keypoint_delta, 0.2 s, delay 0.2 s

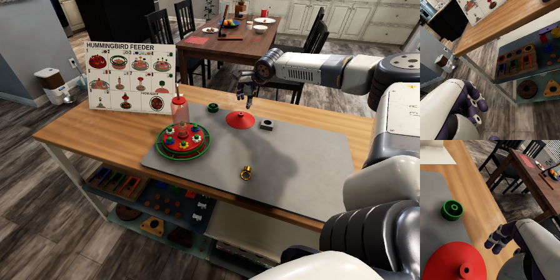R 141 439 693, 0 100 1, -30 -1 95, 52, tips 14 13 124, 23 81 126, 6 80 125, -10 40 66, -21 39 60. L -503 470 69, -1 100 9, 14 9 -99, 23, tips 17 -20 106, 16 -73 108, 6 -44 74, -10 -40 66, -21 -39 59. Base. Head -33 44. Camera 547, 0 69 72, 100 0 0

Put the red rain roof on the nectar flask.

R500500500496500510502501491t501505501i500495500m500496501r500500500l499500499 L500500500500501495499500504t500500500i500500500m500500500l500500500 B500500500
